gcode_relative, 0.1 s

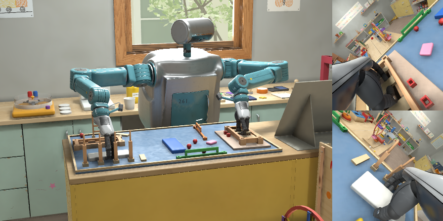R 555 -531 28, 0 0 -100, 99 -13 0, 57, tips 15 10 125, 24 82 126, 6 81 126. L 582 30 30, 2 -3 -100, -98 22 -2, 7, tips 18 -31 106, 18 -62 108, 6 -45 63. Base. Camera 2159 -974 591, -89 38 -24, 39 92 -1

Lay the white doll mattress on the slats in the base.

T1 G91 G1 X0.0 Y0.0 Z0.0 A0.0 B0.0 C0.0 S55.0
T1 M100 (thumb) 0.0 -2.3 0.0
T1 M100 (index) 0.0 -1.6 0.0
T1 M100 (middle) 0.0 2.0 -0.5
T2 G91 G1 X0.0 Y0.0 Z0.0 A0.0 B0.0 C0.0 S0.0
